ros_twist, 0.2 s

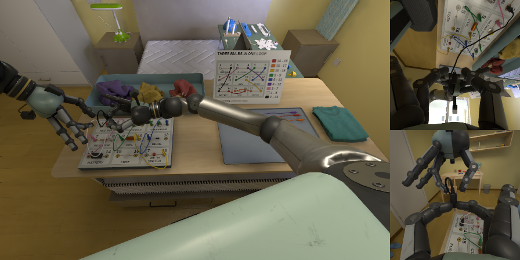R 536 156 286, 7 100 1, 100 -7 0, 5, tips 0 -13 129, 23 91 139, 0 9 130, -23 91 138. L 537 205 302, -5 -50 -86, 100 -10 0, 23, tips 0 22 145, 23 -103 129, 0 -19 147, -23 -103 129. Base. Head -19 54. Camera 125 -22 685, 55 -19 -81, -32 -95 0

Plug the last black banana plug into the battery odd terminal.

right_twist: {linear: {x: 0.000, y: 0.000, z: 0.000}, angular: {x: 0.00, y: 0.00, z: 0.00}}
right_gripper: {position: 0.000}
right_thumb: {thumb_x: 0.000, thumb_y: 0.000, thumb_z: 0.000}
right_index: {index_x: 0.000, index_y: 0.000, index_z: 0.000}
right_middle: {middle_x: 0.000, middle_y: 0.000, middle_z: 0.000}
right_ring: {ring_x: 0.000, ring_y: 0.000, ring_z: 0.000}
left_twist: {linear: {x: -0.012, y: -0.021, z: 0.012}, angular: {x: 0.02, y: 0.00, z: 0.41}}
left_gripper: {position: 0.028}
left_thumb: {thumb_x: 0.000, thumb_y: 0.011, thumb_z: 0.000}
left_index: {index_x: 0.000, index_y: 0.000, index_z: 0.000}
left_middle: {middle_x: 0.000, middle_y: -0.016, middle_z: 0.001}
left_ring: {ring_x: 0.000, ring_y: 0.000, ring_z: 0.000}
cmd_vel: {linear: {x: 0.000, y: 0.000}, angular: {z: 0.00}}
head: {pan: 0.00, tilt: 0.00}
